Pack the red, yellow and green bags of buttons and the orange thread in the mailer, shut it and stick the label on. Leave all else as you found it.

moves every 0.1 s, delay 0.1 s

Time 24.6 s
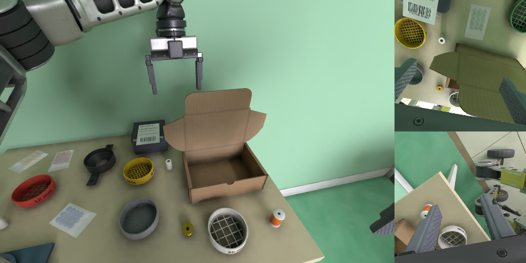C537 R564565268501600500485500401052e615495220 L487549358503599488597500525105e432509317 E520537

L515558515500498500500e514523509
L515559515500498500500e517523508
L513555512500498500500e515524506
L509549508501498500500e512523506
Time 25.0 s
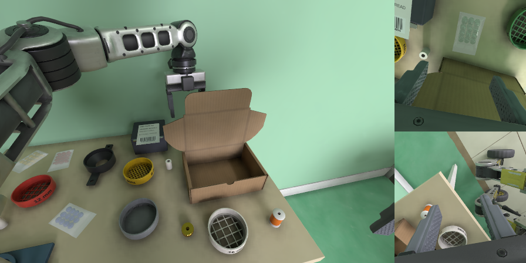C537 R564565268501600500485500401052e615495220 L493573364503599488596500528082e439519321 E520537

L505535505
L502521502
L501509500
L500502500
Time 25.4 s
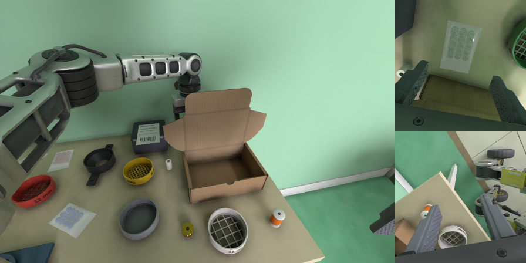C537 R564565268501600500485500401052e615495220 L495589367503599489596500529082e442526323 E520537

hold
hold
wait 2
L499509500
L498520500499499500500
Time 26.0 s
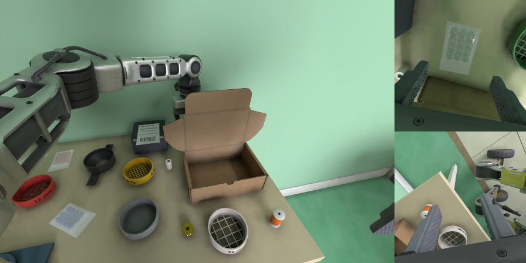C537 R564565268501600500485500401052e615495220 L495589367503599489596500529082e442527323 E520537

L497532500
L498538501
L499534500e504513501
L500525500
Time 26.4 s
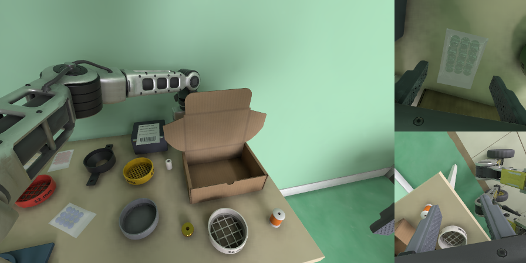C537 R564565268501600500485500401052e615495220 L494602367504599488595500530082e443533323 E520537

L500513500
L500506500
hold
hold
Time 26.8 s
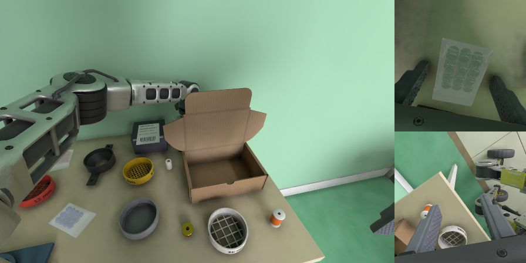C537 R564565268501600500485500401052e615495220 L494609367504599488595500530082e444536323 E520537

L500499500500500500460
L500499500500500500460
L500499500500500500460
L500500500500500500490
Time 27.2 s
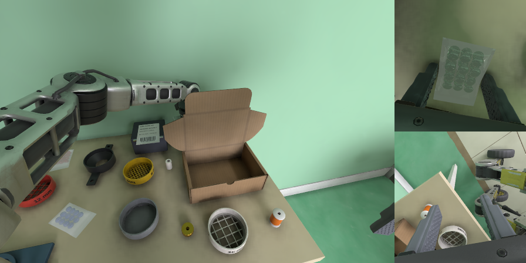C537 R564565268501600500485500401052e615495220 L494609367504599488595500530044e444536323 E520537

L500500500500500500490
L500500500500500500490
L500500500500500500490
L500500500500500500490
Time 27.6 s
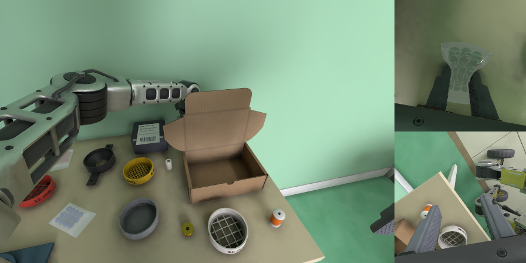C537 R564565268501600500485500401052e615495220 L495608367504599488595500530024e444536323 E520537

L500500500500500500490
L500500500500500500492
hold
L500501500500500500497
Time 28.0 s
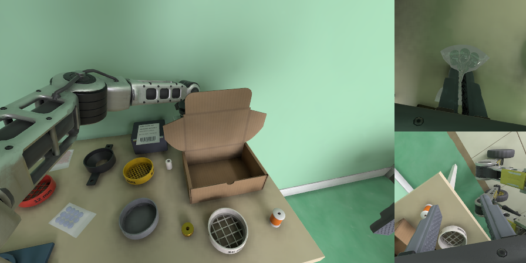C537 R564565268501600500485500401052e615495220 L495608367504599488595500530007e444536323 E520537

hold
hold
hold
hold
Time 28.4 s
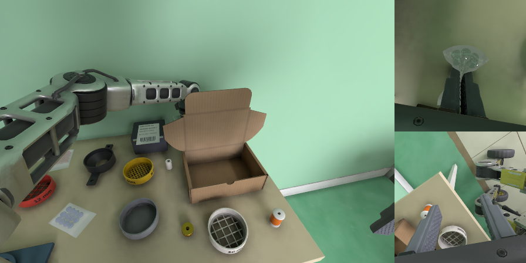C537 R564565268501600500485500401052e615495220 L495608367504599488595500530004e444536323 E520537

L499501499500500500509
L499500499
L500493500
L500482500
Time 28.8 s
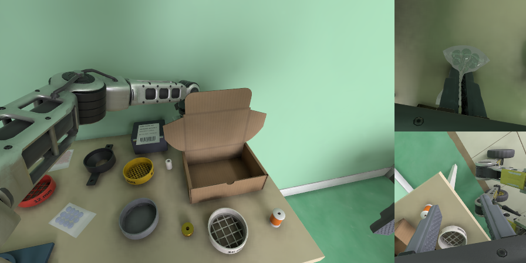C537 R564565268501600500485500401052e615495220 L494608367504599488595500530005e443536323 E520537

L497465499
L492453498
L481449496e477473495
L469452493e468474492
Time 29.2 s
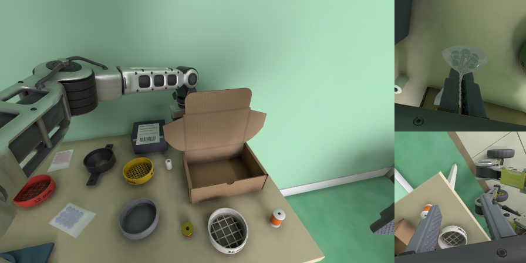C537 R564565268501600500485500401052e615495220 L493595366504599488595500530005e440529323 E520537

L459458490e461478488
L454464488499497500500
L452467487499487502500
L452468484500476503500
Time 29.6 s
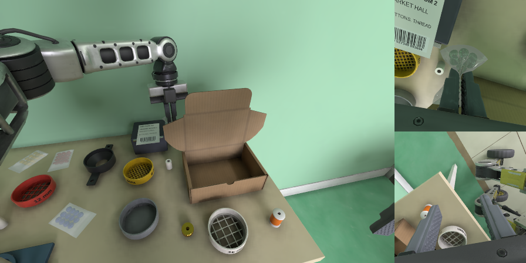C537 R564565268501600500485500401052e615495220 L476576362504599488595500532005e423520318 E520537

L456470477500466504500
L462473468499459505500
L474479457499456505500e464495471
L487485448500456505500
